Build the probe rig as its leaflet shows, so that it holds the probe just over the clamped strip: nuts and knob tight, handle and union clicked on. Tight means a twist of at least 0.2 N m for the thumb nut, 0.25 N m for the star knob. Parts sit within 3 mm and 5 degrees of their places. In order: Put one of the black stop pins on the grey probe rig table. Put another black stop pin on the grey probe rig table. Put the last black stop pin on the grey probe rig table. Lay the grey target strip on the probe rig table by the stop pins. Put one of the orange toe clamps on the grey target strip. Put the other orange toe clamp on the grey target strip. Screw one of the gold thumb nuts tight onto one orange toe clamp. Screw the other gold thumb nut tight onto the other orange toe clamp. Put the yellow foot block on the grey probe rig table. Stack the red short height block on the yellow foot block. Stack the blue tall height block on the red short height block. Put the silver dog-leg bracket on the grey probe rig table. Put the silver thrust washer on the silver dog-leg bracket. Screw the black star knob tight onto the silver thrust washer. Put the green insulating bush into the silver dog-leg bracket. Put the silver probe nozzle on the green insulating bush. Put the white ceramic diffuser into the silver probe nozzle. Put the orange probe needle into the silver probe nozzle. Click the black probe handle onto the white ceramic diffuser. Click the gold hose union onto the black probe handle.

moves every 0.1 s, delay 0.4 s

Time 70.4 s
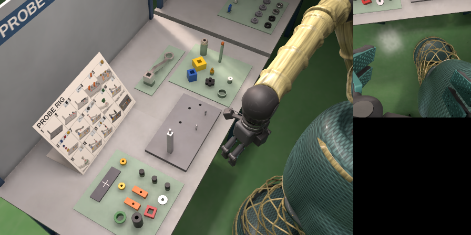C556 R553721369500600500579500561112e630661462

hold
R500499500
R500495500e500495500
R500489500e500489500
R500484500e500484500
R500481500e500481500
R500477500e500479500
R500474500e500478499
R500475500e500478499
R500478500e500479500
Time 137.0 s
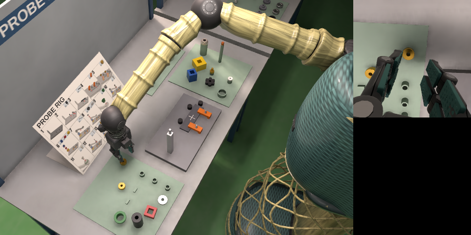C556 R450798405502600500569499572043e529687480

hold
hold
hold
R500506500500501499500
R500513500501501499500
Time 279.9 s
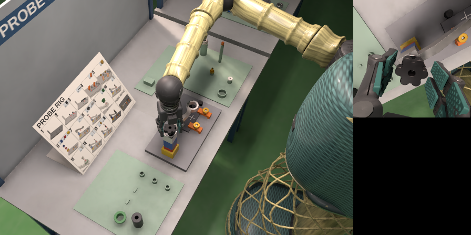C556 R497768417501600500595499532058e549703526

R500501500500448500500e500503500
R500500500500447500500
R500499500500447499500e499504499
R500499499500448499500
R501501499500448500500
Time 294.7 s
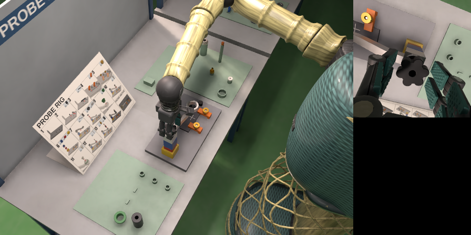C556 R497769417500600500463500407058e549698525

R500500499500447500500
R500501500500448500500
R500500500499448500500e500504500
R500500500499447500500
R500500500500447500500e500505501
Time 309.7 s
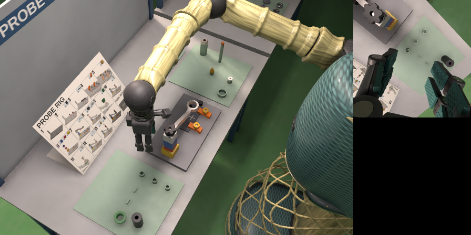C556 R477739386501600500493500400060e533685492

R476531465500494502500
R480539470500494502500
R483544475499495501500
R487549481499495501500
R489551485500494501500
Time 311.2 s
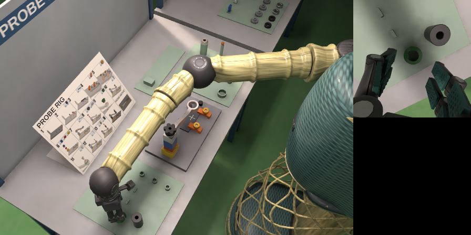C556 R451794346501600500523500403061e523718441

hold
hold
R502504500
R503508499
R503510499
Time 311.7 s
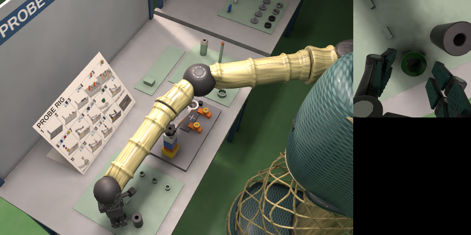C556 R450806346500600500527500404061e523725439

R501508500
R500504500
R500501500
hold
R500500500500500500469
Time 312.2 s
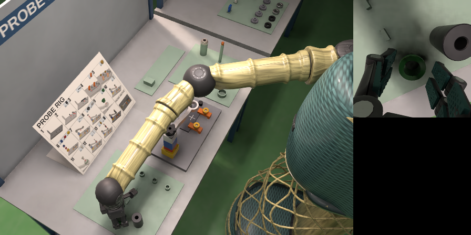C556 R451809346500600500526500404061e523727439

hold
hold
hold
R501492500500499500500
R501478500500498500500
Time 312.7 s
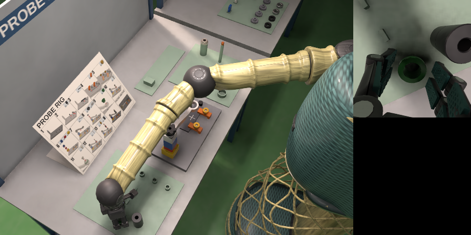C556 R451810346500600500526500404057e524727439

R501463502500497500500
R503452505500496500500
R505448508500495499500
R507447510500494499500
R508448513500495499500
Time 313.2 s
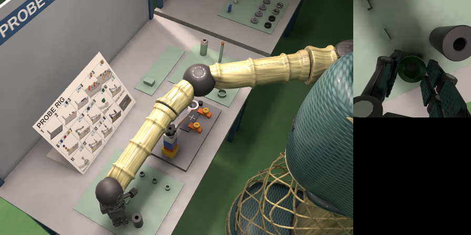C556 R452806346500600500528500404042e523725440

R510447516500495499500
R512449519500494499500
R514451521500494499500e504474528
R514453524500495499500e505477530
R516454526500495499500e506477531
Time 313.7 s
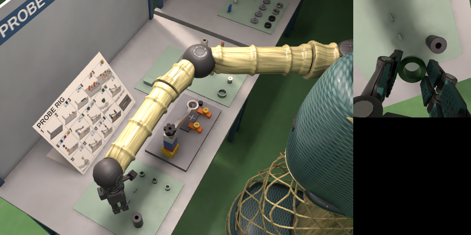C556 R454780350500600500536500407042e522709449

R517455528501495499500e508476531
R519458530501495499500
R520460532500494499500
R521462534500494499500
R522464536500495499500
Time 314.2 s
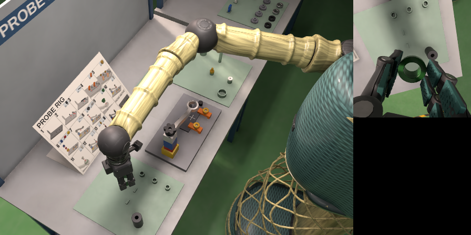C556 R461753362500600499545499411042e525695465

R523466537500495499500
R524468538501495499500e517488539
R525471540501494499500
R525475542500494499500
R526478543500495499500
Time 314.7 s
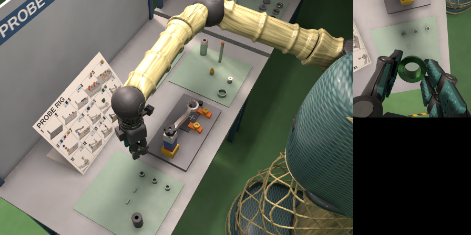C556 R473730381499600499555500416042e533681489

R527482544501495499500
R528485545501495499500e525500542
R528490546500495499500
R528496547500494498500
R528502547500494498500e537490541
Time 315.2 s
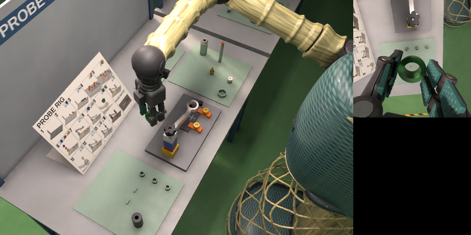C556 R487716403499600499563500422042e545676511

R529508546501495499500e540491541
R528514544501495500500
R526522541500495499500
R523530539500495499500
R520536535500495499500e528526531
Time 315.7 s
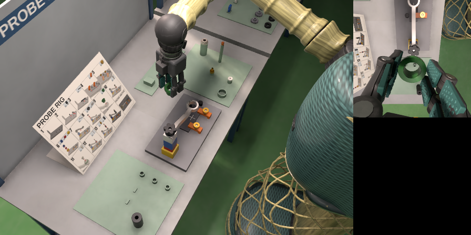C556 R500713426500600499570499429042e558676530

R519541529500494499500e525529527
R516546524500494499500e522527522
R512548520501495500500e518528518
R509550516500495500500
R508552512500495500500
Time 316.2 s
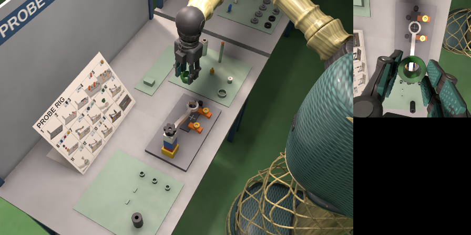C556 R513726447500600499576500435042e576683549

R506553509500495500500
R504551506500495500500e505526505
R503549503500495500500e503527504
R501542501500496501500e502523503
R501533501e501516501
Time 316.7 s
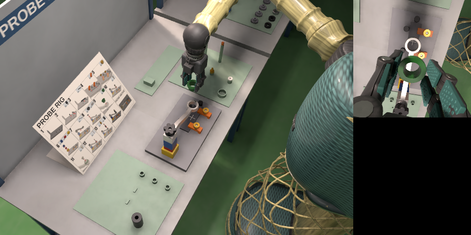C556 R520753458501600499583499444042e585698559

R501521500500499500500e500511500
R500509500
hold
R500499499
hold
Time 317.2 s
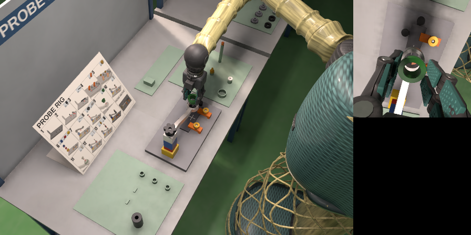C556 R521777460501600500587499450042e587710561

hold
R500502499
R501505498501499501500
R501508498
R500510499
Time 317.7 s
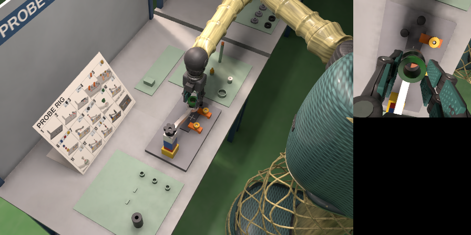C556 R521779460501600500587499450042e587711560

R500512499
R500511499
R500506499
hold
hold
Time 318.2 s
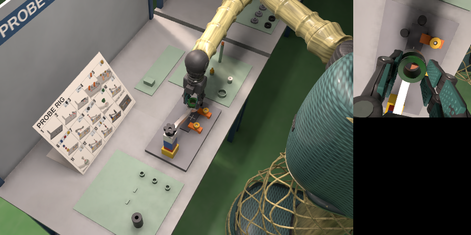C556 R521782459500600501587500451042e586712560

R500501500500500500514
hold
hold
hold
R501494503500501500500
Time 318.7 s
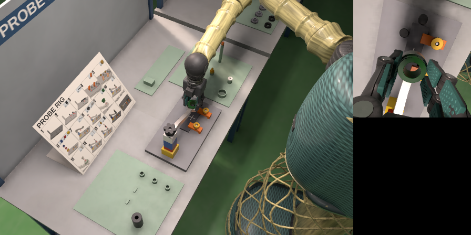C556 R521785459500600501587500451042e586714560

R502484510500503500500
R505480523500506500500
R508484538500509500500e536496519
R509490548500511500500
R509495552500511500500
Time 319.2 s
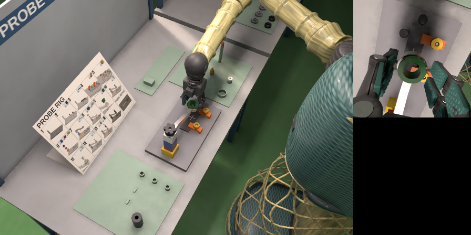C556 R521785460500600500587500451056e586713560

R509497552500511500500
R509496551500511500500e546500515
R509498550500511500500e543503512
R510499551501511500500e543503511
R509500552501511500497e541502509
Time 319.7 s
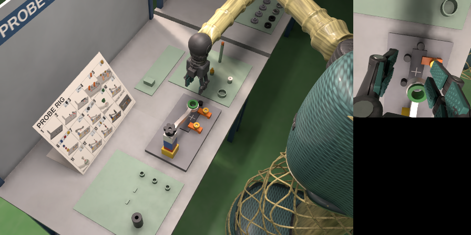C556 R525778480500600500578500437056e605710570

R509501552501511500500
R510502551501510500500
R509502551500510500500
R509504550500511500500
R509504551501511500500
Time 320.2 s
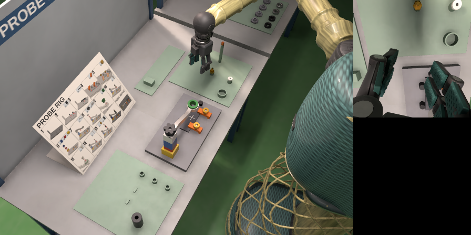C556 R530777511500600500562500421053e634711577

R509505551501511500500
R509506551501511500500e525504501
R509509550501511500500e522505501
R509511547501510500500e519504499
R507514537501508500500e513503499
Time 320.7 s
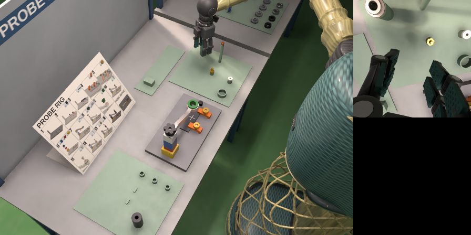C556 R535779537500600500547500412053e648711578

R504517521501505500500
R501514508501503500500
R500507501
hold
hold
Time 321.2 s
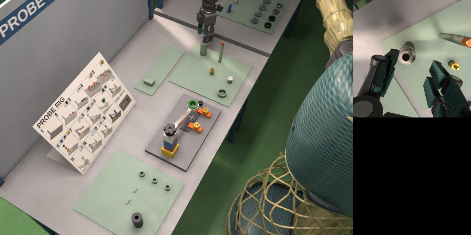C556 R539785563500600500529500404053e658713578

hold
hold
hold
R500499498
hold
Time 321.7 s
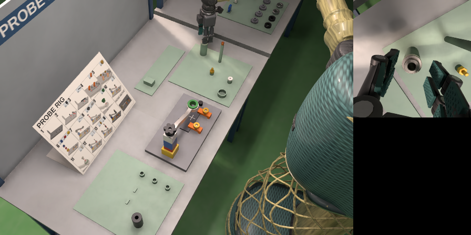C556 R540788564500600501527501404053e658713578

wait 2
R499506499499500500500
R498513499
R498517500
R499515500
R500509499
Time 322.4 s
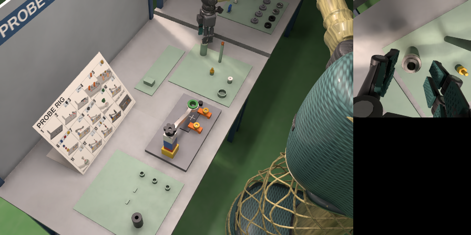C556 R540788564500600501527501404053e658713578

R500502499500500501500
R500499499
R500499499500500500469
hold
hold
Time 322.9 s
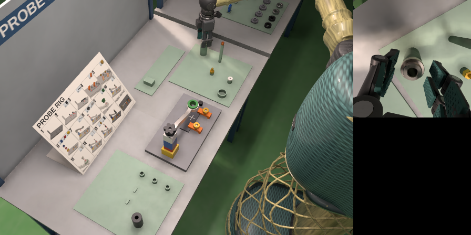C556 R539795564500600500527500404053e657714578

hold
R501498499
R501490499
R500480499
R500474499
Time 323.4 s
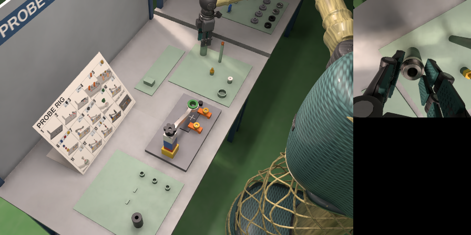C556 R539795564499600500527500404036e657714578

R500472499
R500472499
R500472498
R499471494500499500500
R497469487500496500500
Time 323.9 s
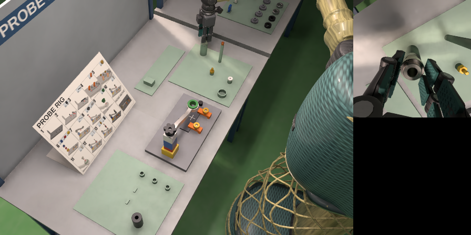C556 R539787564499600500527500404036e658713578

R494472471500493500500e490499501
R492477457500491499500e485499501
R491483449500489499500
R490485447500489500500
R491487447500489500500
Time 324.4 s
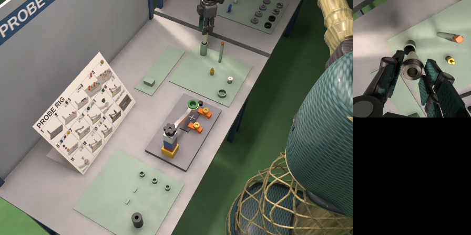C556 R538770558499600500532500405036e658710578

R491487447500489500500
R491489446500489499500
R491490446499489499500
R490491446499489500500e463498495
R491491446499489500500
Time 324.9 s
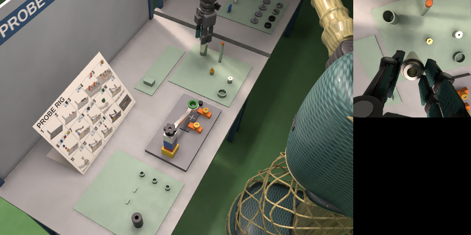C556 R534763533499600501549501413036e648708578

R491492446500488500500
R490493447500489500500
R490494447500489500500
R491494447500489500500e456495486
R491496446499489500500e454497483
